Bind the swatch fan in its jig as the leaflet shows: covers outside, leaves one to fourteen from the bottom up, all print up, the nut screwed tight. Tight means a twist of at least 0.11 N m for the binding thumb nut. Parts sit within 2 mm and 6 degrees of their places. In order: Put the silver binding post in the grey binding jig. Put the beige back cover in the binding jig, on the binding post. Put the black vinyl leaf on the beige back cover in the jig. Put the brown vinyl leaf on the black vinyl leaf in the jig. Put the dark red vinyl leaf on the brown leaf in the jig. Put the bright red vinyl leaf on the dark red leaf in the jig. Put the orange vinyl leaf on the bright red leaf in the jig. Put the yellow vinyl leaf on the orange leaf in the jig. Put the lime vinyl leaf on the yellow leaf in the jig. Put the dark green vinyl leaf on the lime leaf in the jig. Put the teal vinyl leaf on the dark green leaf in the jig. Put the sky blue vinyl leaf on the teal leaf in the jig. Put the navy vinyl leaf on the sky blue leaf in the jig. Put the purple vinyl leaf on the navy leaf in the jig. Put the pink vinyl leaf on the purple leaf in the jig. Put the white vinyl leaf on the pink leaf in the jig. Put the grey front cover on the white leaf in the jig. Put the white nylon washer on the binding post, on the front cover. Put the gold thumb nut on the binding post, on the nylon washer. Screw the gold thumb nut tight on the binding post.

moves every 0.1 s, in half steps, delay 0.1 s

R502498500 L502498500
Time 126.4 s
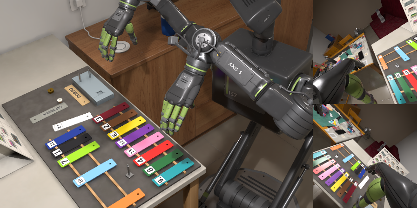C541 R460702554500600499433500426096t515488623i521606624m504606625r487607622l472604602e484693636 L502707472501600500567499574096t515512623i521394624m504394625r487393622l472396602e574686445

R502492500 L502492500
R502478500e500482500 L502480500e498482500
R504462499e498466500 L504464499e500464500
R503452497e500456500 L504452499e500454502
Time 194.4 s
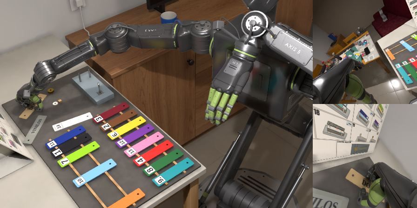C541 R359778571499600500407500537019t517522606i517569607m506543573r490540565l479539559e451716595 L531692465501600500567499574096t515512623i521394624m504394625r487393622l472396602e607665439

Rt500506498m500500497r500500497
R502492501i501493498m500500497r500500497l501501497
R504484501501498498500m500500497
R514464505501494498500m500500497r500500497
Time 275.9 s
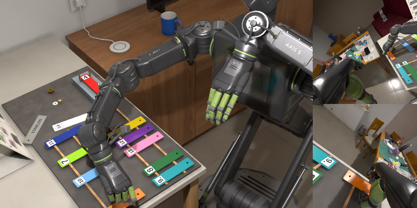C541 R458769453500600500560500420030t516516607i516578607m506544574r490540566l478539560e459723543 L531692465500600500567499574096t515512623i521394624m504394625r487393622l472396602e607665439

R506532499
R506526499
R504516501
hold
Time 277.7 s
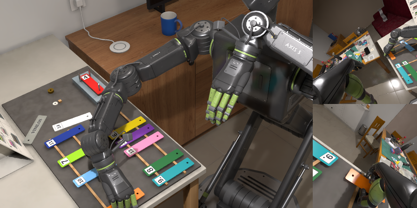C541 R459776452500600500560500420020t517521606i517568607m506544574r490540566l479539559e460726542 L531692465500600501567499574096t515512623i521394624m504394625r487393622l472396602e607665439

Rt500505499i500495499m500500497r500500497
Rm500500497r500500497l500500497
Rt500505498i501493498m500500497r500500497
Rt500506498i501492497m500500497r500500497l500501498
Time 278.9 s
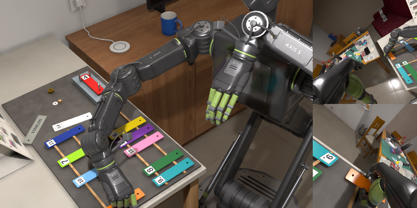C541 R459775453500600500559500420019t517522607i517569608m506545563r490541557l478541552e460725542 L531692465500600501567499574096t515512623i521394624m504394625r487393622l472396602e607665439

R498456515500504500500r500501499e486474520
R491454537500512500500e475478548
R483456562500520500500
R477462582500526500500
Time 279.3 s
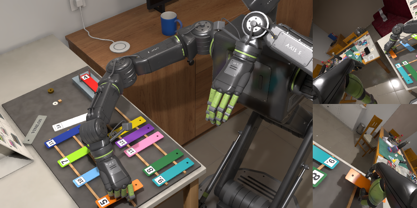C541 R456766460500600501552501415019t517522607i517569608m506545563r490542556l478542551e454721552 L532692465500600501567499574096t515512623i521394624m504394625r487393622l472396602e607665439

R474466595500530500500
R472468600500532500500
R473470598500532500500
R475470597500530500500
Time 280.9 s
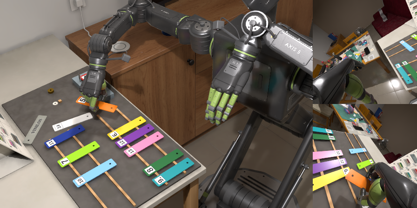C541 R432753548501600500459500409019t517522607i517569608m506545563r490542556l478542551e475708637 L531692465501600500567499574096t515512623i521394624m504394625r487393622l472396602e607666439

R473498599502534500500
R474500601502534500500e561496546
R474500601500532502500e559496539
R472498600500532502500e556494533
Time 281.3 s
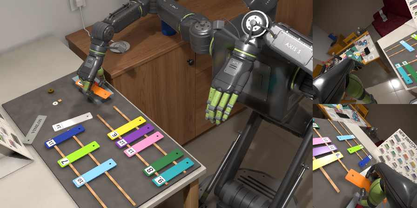C541 R427754567501600500440500420019t517522607i517569608m506545563r490542556l478542551e485706645 L531692465500600500567499574096t515512623i521394624m504394625r487393622l472396602e607665439

R473500599502532500500
R477502588502528500500
R480506575502524500500
R486508549500516500500
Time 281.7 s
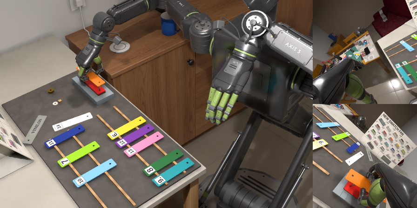C541 R421755589501600500422501437019t517522607i517569608m506545563r490542556l478542551e497705651 L531692465500600500567499574096t515512623i521394624m504394625r487393622l472396602e607665439

R494506524500510502500
R500502508
hold
R501498498
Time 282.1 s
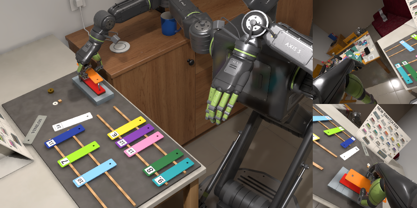C541 R420756593500600500419500441019t517522607i517569608m506545563r490542556l478542551e499704652 L531692465500600500567499574096t515512623i521394624m504394625r487393622l472396602e607665439

hold
R500498498
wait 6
R501498498
R501498496
hold
hold
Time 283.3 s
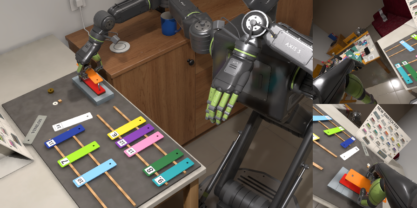C541 R419756593500600500419500441019t517522607i517569608m506545563r490542556l478542551e499704652 L531692465500600500567499574096t515512623i521394624m504394625r487393622l472396602e607665439

hold
R505502495
R504506493501502498500
R503508495t499506497r500501499
R501508498500500500500
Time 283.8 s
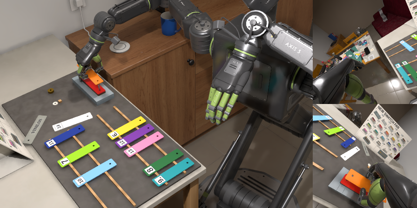C541 R420757592501600500419501441019t517522607i517569608m506545563r490542556l478542551e498704652 L531692465500600500567499574096t515512623i521394624m504394625r487393622l472396602e607665439

R501512498
R501512498
R503512497
R503510497
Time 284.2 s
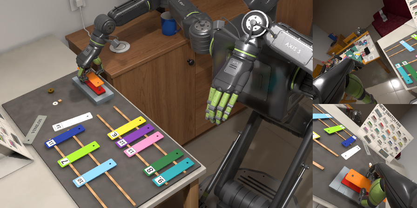C541 R420760592501600500419501441019t516523607i517569608m506545563r490543556l478542551e498704651 L531692465500600500567499574096t515512623i521394624m504394625r487393622l472396602e607665439

R502506500
R500504500
R500510500
R501518498
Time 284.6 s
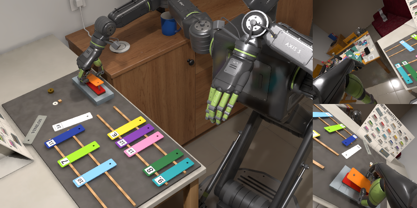C541 R420762592501600500419501441019t516523607i517569608m506545563r490543556l478542551e498704651 L531692465500600500567499574096t515512623i521394624m504394625r487393622l472396602e607665439

R501526498
R501528498
R504528499e498510500
R502526500t501502500i501495499m500500501r500500501e498510500
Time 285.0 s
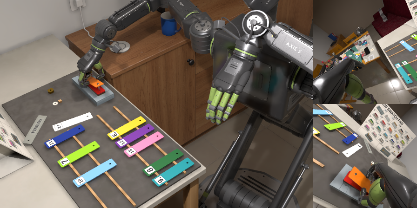C541 R420766592501600500419500441018t516524605i517569607m506545563r490543556l478542551e497705651 L532692465500600500567500574096t515512623i521394624m504394625r487393622l472396602e607665439

Rt501502501i500497500m500499502r500499502l500499501e498502499
Rt501502501m500499503l500499502
R501498498i500498500r500499502
R501498498t500503499i500498500
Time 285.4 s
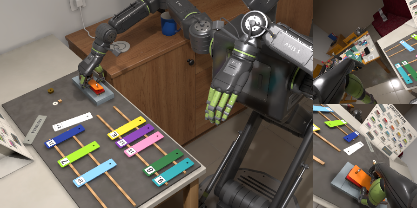C541 R420769592501600500419501441012t517526606i518562606m506544565r490542557l478541552e497705651 L531693466501600500567499574096t515512623i521394624m504394625r487393622l472396602e607666439

Ri500497499
Rt501503499m500500499r500501499l501501499
Rt501503499m500501498r500501498
Rl500501498
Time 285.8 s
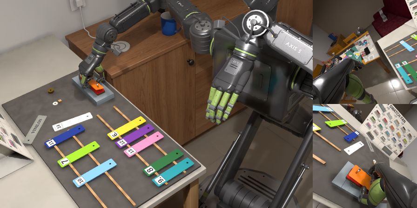C541 R420769592501600500419501441010t517528606i518561606m506544565r490542558l478541553e497705651 L532692466500600500567500574096t515512623i521394624m504394625r487393622l472396602e607666439

Rt500506498i501495499m500501498
Rr499501499
hold
hold
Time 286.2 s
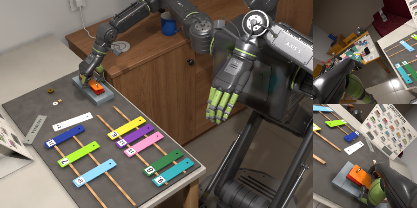C541 R420769592501600500419501441008t518529606i518560607m506546564r490543556l478542551e497705651 L532692466500600500567500574096t515512623i521394624m504394625r487393622l472396602e607666439

Rt500504498
Rt499499501i499502500m500499502r500499502l500499501
Rt497492501i498512501m500498506r500498506l501498505
Rt499486501i498518500m500498509r500497508
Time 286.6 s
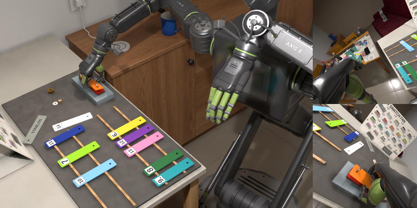C541 R421769592501600500419501441008t517529607i518560607m506545564r490543557l478541552e497705651 L532692466500600500567500574096t515512623i521394624m504394625r487393622l472396602e607666439

Rt499487500i498518500m500499508r500499504
Rt499491500m500500505r500500502l500500502
Rt499497500i499503500r500500502l500500502
Ri500499500r500499503
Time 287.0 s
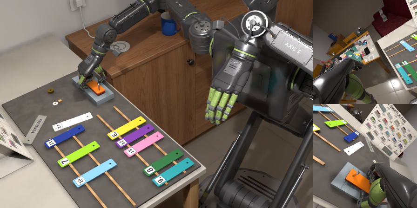C541 R420769592501600500419501441030t516516607i516579607m506543573r490541563l478540556e497705651 L531692465501600500567499575096t515512623i521394624m504394625r487393622l472396602e607666439

Rr500500502l500500502
Rt501501500r500500501
R502498500
hold
Rl501499501
R502498500
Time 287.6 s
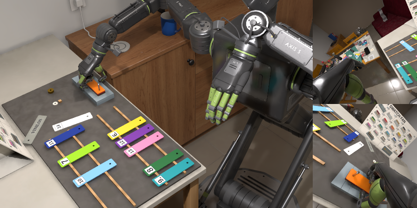C541 R420769592501600500419501441030t516516607i516578607m506543574r490540566l478539559e497705651 L531692465500600500567499574096t515512623i521394624m504394625r487393622l472396602e607666439

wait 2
R502496500
R502492500
R503484497500498502500
R506476490500494502500
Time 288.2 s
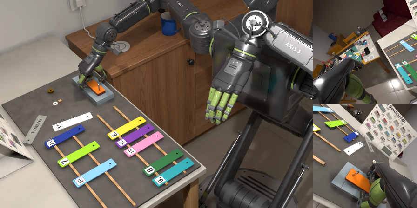C541 R420768592501600500419501441030t516516607i516578607m506543574r490540566l479539560e498705651 L531692465500600500567499574096t515512623i521394624m504394625r487393622l472396602e607666439

R512468483499488502500
R520468472498478500500
R526474463500470500500
R528482456500466500500
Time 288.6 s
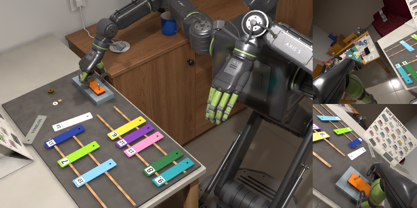C541 R424762587500600500429500429030t516516607i516578607m506543574r490540566l479539560e498705651 L532692465500600500567499574096t515512623i521394624m504394625r487393622l472396602e607666439

R530488455500464500500
R530494457500464500500
R530496457500464498500
R532498455500464498500
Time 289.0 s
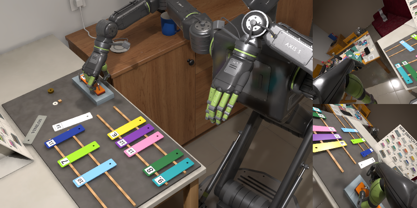C541 R430760579499600500448500415030t516516607i516578607m506543574r490540566l479539560e496706651 L531692465500600500567499574096t515512623i521394624m504394625r487393622l472396602e607666439

R532498455500464500500
R532498455500464500500
R530498457500464500500e471514485
R530498455500464498500
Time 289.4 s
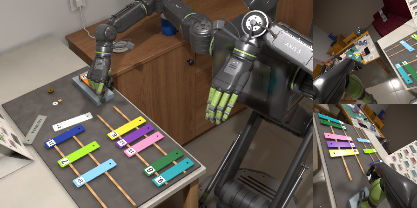C541 R436760569499600500473500404030t516516607i516578607m506543574r490540566l479539560e491707648 L531692465500600500567499574096t515512623i521394624m504394625r487393622l472396602e607666439

R530498455500466498500
R532500457500464500500
R532500457500464500500
R532504455500464500500
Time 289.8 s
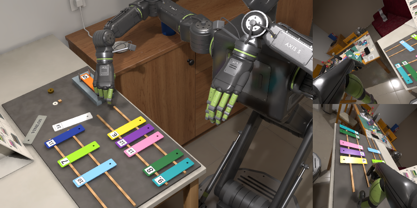C541 R443760558500600500504500400030t516516607i516578607m506543574r490540566l479539560e483709643 L531692465500600500567499574096t515512623i521394624m504394625r487393622l472396602e607665439

R532508455500464500500
R532510457500464498500
R530512457500464498500
R530512457500466500500
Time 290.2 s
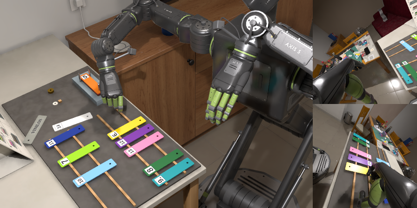C541 R450763549500600500531500405030t516516607i516578607m506543574r490540566l479539560e474710636 L531692465500600500567499574096t515512623i521394624m504394625r487393622l472396602e607665439

R532512457500466500500
R531512459500466500500
R528512462500468500500
R522508472500476500500
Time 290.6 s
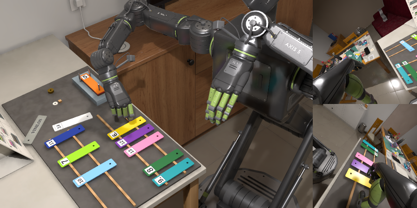C541 R456766540500600500554500416030t516516607i516578607m506543574r490540566l479539560e466711627 L531692465500600500567499574096t515512623i521394624m504394625r487393622l472396602e607665439

R516504482500484500500
R508500492
R503498497
hold
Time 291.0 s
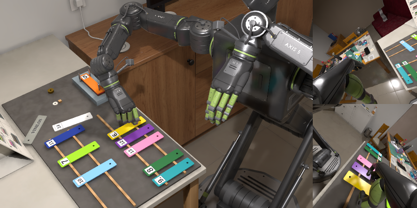C541 R458767537500600500560500420030t516516607i516578607m506543574r490540566l479539560e464711624 L531692465501600500567499574096t515512623i521394624m504394625r487393622l472396602e607665439

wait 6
R502498501
hold
R504498501
hold
hold
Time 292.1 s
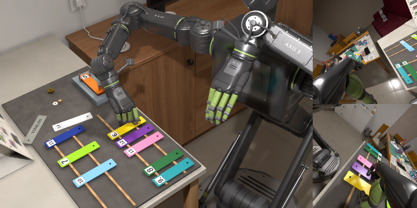C541 R458767538500600500560500420030t516516607i516578607m506544574r490540566l479539560e464711625 L531692465501600500567499574096t515512623i521394624m504394625r487393622l472396602e607665439

R502508500
R503522497t500502500i500497500m500500499r500500499l500500499
R503532497t499500500i500500501m500500501r501500500l501500500
R503534497t500502500i500498500m500500499
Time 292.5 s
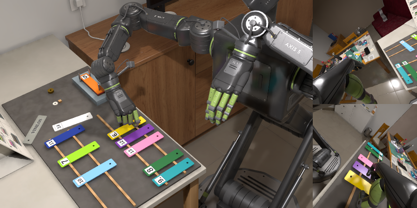C541 R458771537500600500560500420029t516517607i516577607m506544573r490540565l479539559e464711624 L531692465500600500567499574096t515512623i521394624m504394625r487393622l472396602e607665439

R501526498t500501499i500499500m500500501r500500501l500500501
R502516500i500499500
hold
hold
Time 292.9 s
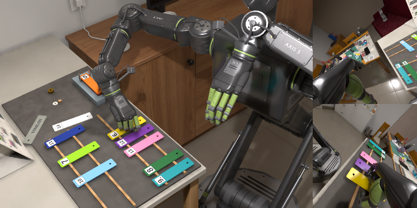C541 R458776537500600500559500420027t516518606i516576608m506543574r490540566l478539560e463712623 L531692465501600500567499574096t515512623i521394624m504394625r487393622l472396602e607665439

Ri500501500
hold
Rt501505500i501495500
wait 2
Rt500502500i500495500
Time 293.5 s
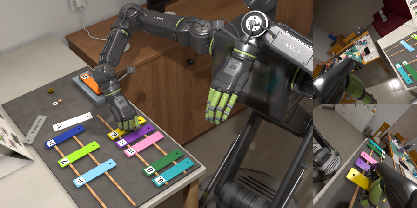C541 R458776537500600500559500420020t517522606i517571608m506543574r490540566l478539560e463712623 L531692465501600500567499574096t515512623i521394624m504394625r487393622l472396602e607665439

Ri500495500
Rt500501500i500495500
Rt499499499i500499499r500500499l500500499
Rt500502499i501498499m500500498r500500498l501501498
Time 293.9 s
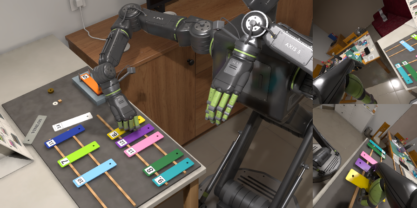C541 R458776537500600500560500420019t517522607i517568608m506543574r490540566l478539560e463712623 L531692465501600500567499574096t515512623i521394624m504394625r487393622l472396602e607665439

Ri501497498m500500497r500500497l501500497
Rt501505499i501494499m500500497r500500497l501500497
Rt500506498m500500497r500500497l500500497
Ri501492498m500500497r500500497
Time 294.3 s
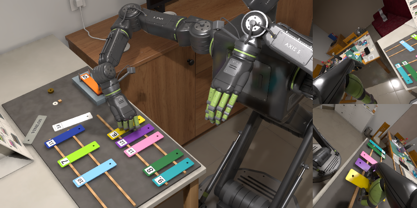C541 R458776537500600500560500420019t517522607i517569608m506544571r490540563l479539557e463712623 L531692465501600500567499574096t515512623i521394624m504394625r487393622l472396602e607665439

Rt500506498m500500497r500500497l501501498
R502500500m500500497r500500497l501501498
hold
Rm500500497r500501497l500500498
hold
Rm500500497l500501498
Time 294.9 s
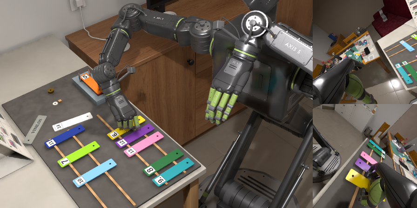C541 R458776537500600500560500420019t517523607i517569608m506544566r490541558l479540553e463712623 L531692465500600500567499574096t515512623i521394624m504394625r487393622l472396602e607665439

R502494500
R502484500m500501498r499501499l500501499
R500468502500502500500
R496454507500508500500
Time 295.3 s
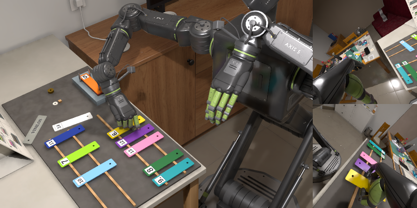C541 R458774537500600500560500420019t517523607i517569608m506544564r490541557l479541551e464712624 L531692465501600500567499574096t515512623i521394624m504394625r487393622l472396602e607665439

R486450520500516500500r500501499
R479454532500526500500
R475460539500534500500
R472462544500536500500
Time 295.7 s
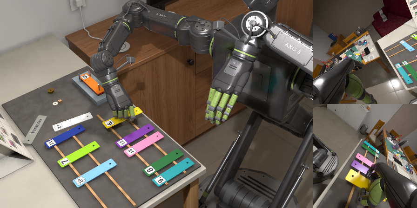C541 R455765541500600500550500413019t517523607i517569608m506545563r490542556l478541551e468710629 L531692465501600500567499574096t515512623i521394624m504394625r487393622l472396602e607665439

R470464545500538500500e539498542
R468464545500538500500e539502540
R468468545500538502500e537502534
R470472545500538502500e539498533
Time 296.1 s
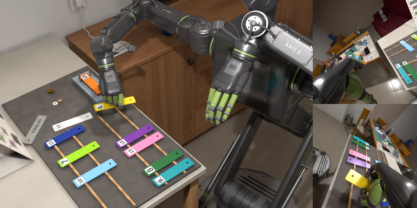C541 R447757552500600499520499402019t517523607i517569608m506545563r490542556l478541551e479710640 L531692465500600500567499574096t515512623i521394624m504394625r487393622l472396602e607666439

R470482545500536500500e536500528
R470490545500536500500
R468496545500538502500
R468498545502538501500
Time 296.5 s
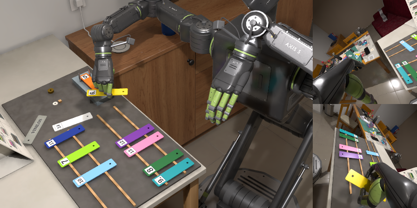C541 R441754561500600499495499400019t517523607i517569608m506545563r490542556l478541551e485710644 L531692465500600500567499574096t515512623i521394624m504394625r487393622l472396602e607666439

R470498545502538500500
R470498545500538500500
R470498545500538502500
R470498545500538502500e524500513
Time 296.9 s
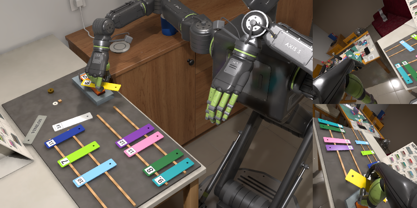C541 R433754573500600499463500407019t517523607i517569608m506545563r490542556l478541551e493708649 L531692465500600500567499574096t515512623i521394624m504394625r487393622l472396602e607666439

R470496545500536502500
R468498545500536500500
R468500545500538500500
R470500543500538502500
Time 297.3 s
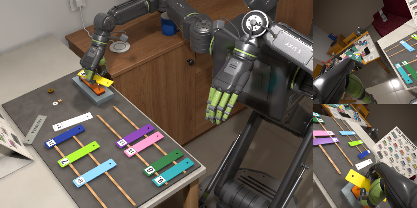C541 R426754583500600499439500421019t517523607i517569608m506545563r490542556l478541551e497707651 L531692465500600500567499574096t515512623i521394624m504394625r487393622l472396602e607665439

R473502540502534501500
R478506534502528501500
R485508522500518500500
R492508510500510500500
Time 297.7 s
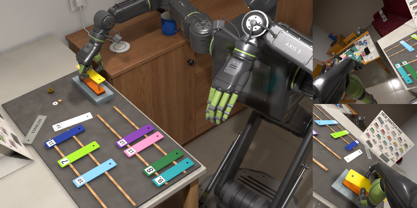C541 R420755591500600500422500438019t517523607i517569608m506545563r490542556l478541551e499706652 L531692465500600500567499574096t515512623i521394624m504394625r487393622l472396602e607665439

R499504502
hold
hold
hold
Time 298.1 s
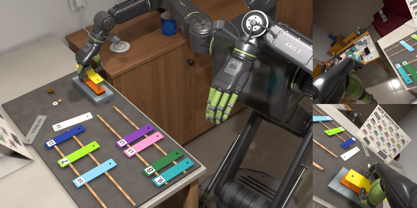C541 R420756592500600500420500440019t517523607i517569608m506545563r490542556l478541551e499705652 L531692465500600500567499574096t515512623i521394624m504394625r487393622l472396602e607665439

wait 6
R501498498
hold
hold
R501502498502506501500
R503504497505510503500
R503506497
R501506498
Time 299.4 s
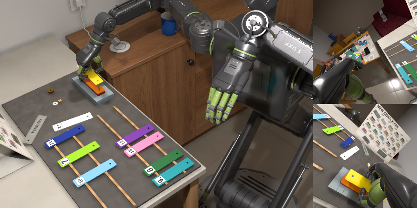C541 R420757592499600502418500443019t517523607i517569608m506545563r490542556l478541551e499705652 L531692465500600500567499574096t515512623i521394624m504394625r487393622l472396602e607665439

R501508498500502500500
R501512498
R501512498
R501510498
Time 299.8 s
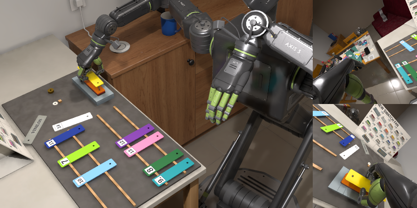C541 R420760592499600502417500444019t517523607i517569608m506545563r490542556l478541551e499705652 L531692465500600500567499574096t515512623i521394624m504394625r487393622l472396602e607665439

R502506500
R500504500
R500508500
R501516498e500508502
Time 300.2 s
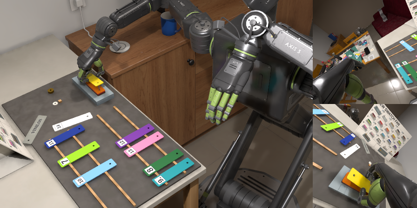C541 R420762592499600502417500444019t517523607i517569608m506545563r490542556l478541551e498705652 L531692465500600500567499574096t515512623i521394624m504394625r487393622l472396602e607665439

R501524498
R501526498
R502522500
R502512500
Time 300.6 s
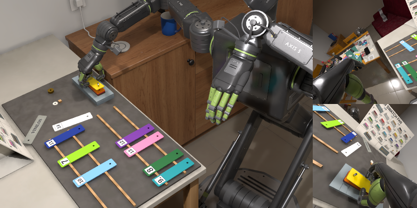C541 R420767592499600502417500444019t517523607i517569608m506545563r490542556l478541551e498706651 L531692465500600500567499574096t515512623i521394624m504394625r487393622l472396602e607665439

hold
hold
Rt502506498
hold
R501498498
